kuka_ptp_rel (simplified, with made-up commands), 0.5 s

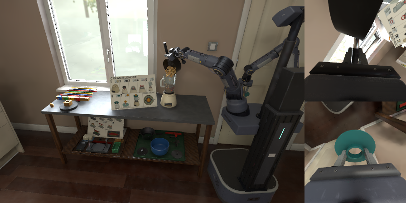R joints -34 31 10 123 -49 47 108, 342 -34 149, 23 -12 -97, 46 89 0, 55. L joints -37 -31 -63 90 -30 18 16, 377 665 477, 86 44 -25, -51 70 -51, 19. Torso joints 430. Base. Camera -1026 864 811, 88 -5 -48, -6 -100 0

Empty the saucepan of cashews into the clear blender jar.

R: GRIP(44.7)
L: PTP_REL {A1 -3.85, A2 -6.10, A3 -2.34, A4 -1.66, A5 1.95, A6 1.50, A7 -0.75}
L: GRIP(0.0)
